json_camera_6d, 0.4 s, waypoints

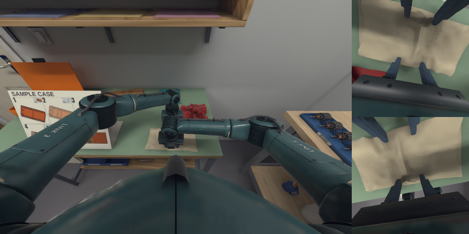R -21 148 609, 0 56 83, 100 2 -1, 48. L -20 68 682, -1 77 64, -100 -1 0, 49. Base. Head 0 48. Camera 576, 0 -67 -74
{"right": {"position": [-0.021, 0.148, 0.609], "rotation": [0.017, -0.829, 0.559, 1.000, 0.016, -0.007], "gripper": 0.048}, "left": {"position": [-0.020, 0.068, 0.682], "rotation": [-0.011, 0.642, -0.767, -1.000, -0.014, 0.002], "gripper": 0.049}, "base": [0.000, 0.000, 0.000], "head": [0.000, 0.837]}

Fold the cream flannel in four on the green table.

{"right": {"position": [-0.021, 0.157, 0.599], "rotation": [0.019, -0.828, 0.560, 1.000, 0.016, -0.009], "gripper": 0.048}, "left": {"position": [-0.019, 0.061, 0.688], "rotation": [-0.012, 0.641, -0.767, -1.000, -0.015, 0.003], "gripper": 0.049}, "base": [0.000, 0.000, 0.000], "head": [0.001, 0.837]}
